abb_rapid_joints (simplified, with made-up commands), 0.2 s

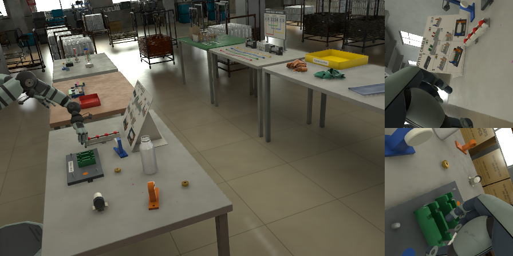R joints 121 5 8 83 63 -34 55, 489 -371 81, -19 -3 -98, -10 -99 5, 30, tips 12 10 105, 13 69 105, 5 36 62, -9 34 55. L joints 126 60 50 121 19 7 -100, 524 156 173, 47 -5 -88, -43 86 -28, 30, tips 13 -10 105, 13 -68 105, 5 -36 62, -8 -34 55. Torso joints 666. Base. Camera -47 -1965 794, 57 72 -40, 75 -65 -10
T_ROB_R: MoveAbsJ [120.7,4.6,7.7,83.3,62.6,-34.1,54.5], v10, fine, tool0;
T_ROB_R: g_MoveTo 29.9;
T_ROB_R: Set_thumb [12.4,9.9,104.5];
T_ROB_R: Set_index [12.7,68.7,105.3];
T_ROB_R: Set_middle [5.1,36.2,62.1];
T_ROB_R: Set_ring [-8.6,34.0,54.7];
T_ROB_L: MoveAbsJ [126.1,59.6,49.8,121.0,19.1,6.6,-99.7], v10, fine, tool0;
T_ROB_L: g_MoveTo 30.1;
T_ROB_L: Set_thumb [12.6,-9.7,104.7];
T_ROB_L: Set_index [12.6,-68.4,105.3];
T_ROB_L: Set_middle [5.5,-36.3,61.9];
T_ROB_L: Set_ring [-8.3,-33.6,55.3];
Set_torso [666.3];
Set_base [0.0,0.0,0.0];

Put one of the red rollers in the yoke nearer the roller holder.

T_ROB_R: MoveAbsJ [123.3,1.2,10.4,90.4,59.7,-24.2,54.6], v200, fine, tool0;
T_ROB_R: g_MoveTo 30.5;
T_ROB_R: Set_thumb [12.4,9.3,104.5];
T_ROB_R: Set_index [12.7,69.0,105.3];
T_ROB_R: Set_middle [5.1,36.2,62.4];
T_ROB_R: Set_ring [-8.6,34.1,55.0];
T_ROB_L: g_MoveTo 30.3;
T_ROB_L: Set_thumb [12.7,-9.6,104.7];
T_ROB_L: Set_index [12.6,-68.5,105.3];
T_ROB_L: Set_middle [5.5,-36.8,61.4];
T_ROB_L: Set_ring [-8.3,-33.6,55.4];
Set_base [0.0,-0.1,0.0];
